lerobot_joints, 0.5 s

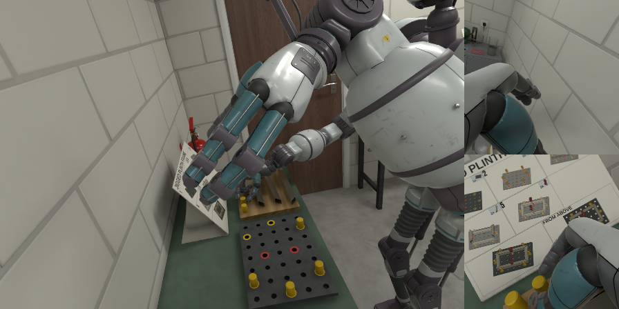R joints 19 39 -28 110 8 -41 102, 693 -175 907, 47 67 -57, 82 -58 -1, 18, tips 21 32 153, 22 85 155, 9 54 93. L joints 66 51 -14 114 16 -108 104, 708 501 1462, 81 -4 -59, -9 -99 -5, 119, tips 21 14 152, 30 -130 154, 6 -130 154. Torso joints 555. Base. Camera 676 799 1596, 3 -90 -44, -98 7 -19
{"right_j1.pos": 19.4, "right_j2.pos": 38.5, "right_j3.pos": -28.3, "right_j4.pos": 109.6, "right_j5.pos": 7.7, "right_j6.pos": -40.5, "right_j7.pos": 102.5, "right_grip.pos": 15, "right_thumb_x.pos": 21.1, "right_thumb_y.pos": 31.7, "right_thumb_z.pos": 153.4, "right_index_x.pos": 22.5, "right_index_y.pos": 84.8, "right_index_z.pos": 155.1, "right_middle_x.pos": 8.8, "right_middle_y.pos": 54.5, "right_middle_z.pos": 92.9, "left_j1.pos": 66.0, "left_j2.pos": 50.7, "left_j3.pos": -13.9, "left_j4.pos": 114.1, "left_j5.pos": 16.2, "left_j6.pos": -107.5, "left_j7.pos": 104.4, "left_grip.pos": 100, "left_thumb_x.pos": 21.4, "left_thumb_y.pos": 13.5, "left_thumb_z.pos": 151.9, "left_index_x.pos": 29.9, "left_index_y.pos": -129.6, "left_index_z.pos": 153.6, "left_middle_x.pos": 5.8, "left_middle_y.pos": -130.1, "left_middle_z.pos": 154.5, "t1.pos": 555.2, "forward.pos": 0.0, "left.pos": 0.0, "turn_left.pos": 0.0}

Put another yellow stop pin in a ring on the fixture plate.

{"right_j1.pos": 19.4, "right_j2.pos": 38.0, "right_j3.pos": -28.4, "right_j4.pos": 108.9, "right_j5.pos": 7.2, "right_j6.pos": -40.1, "right_j7.pos": 102.3, "right_grip.pos": 14, "right_thumb_x.pos": 21.1, "right_thumb_y.pos": 31.1, "right_thumb_z.pos": 153.4, "right_index_x.pos": 21.9, "right_index_y.pos": 84.4, "right_index_z.pos": 155.1, "right_middle_x.pos": 8.8, "right_middle_y.pos": 54.6, "right_middle_z.pos": 93.0, "left_j1.pos": 66.0, "left_j2.pos": 50.6, "left_j3.pos": -13.9, "left_j4.pos": 114.1, "left_j5.pos": 16.2, "left_j6.pos": -107.5, "left_j7.pos": 104.4, "left_grip.pos": 100, "left_thumb_x.pos": 21.3, "left_thumb_y.pos": 13.5, "left_thumb_z.pos": 151.9, "left_index_x.pos": 29.9, "left_index_y.pos": -129.6, "left_index_z.pos": 153.6, "left_middle_x.pos": 5.8, "left_middle_y.pos": -130.1, "left_middle_z.pos": 154.5, "t1.pos": 555.3, "forward.pos": 0.0, "left.pos": 0.0, "turn_left.pos": 0.0}
